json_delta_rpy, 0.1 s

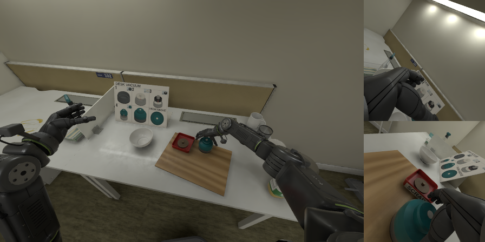R 603 -213 66, -1 1 -100, 50 87 0, 81, tips 13 -24 95, 17 101 98, 3 101 99, -11 101 95, -24 98 78. L 477 253 459, 67 -73 -11, -73 -68 4, 81, tips 13 10 103, 18 -89 104, 3 -89 105, -11 -90 102, -24 -88 86. Base. Camera 135 -9 719, 71 -8 -69, -11 -99 0

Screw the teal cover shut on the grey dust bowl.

{"right": {"position": {"x": 0.1, "y": 0.4, "z": -1.1}, "rotation": {"roll": 0.1, "pitch": -0.1, "yaw": 0.3}, "thumb": {"thumb_x": 0.1, "thumb_y": 3.7, "thumb_z": 1.9}, "index": {"index_x": 0.0, "index_y": -5.2, "index_z": 2.7}, "middle": {"middle_x": 0.0, "middle_y": -5.2, "middle_z": 2.1}, "ring": {"ring_x": 0.0, "ring_y": -4.6, "ring_z": 2.4}, "little": {"little_x": 0.0, "little_y": -4.3, "little_z": 3.2}}}
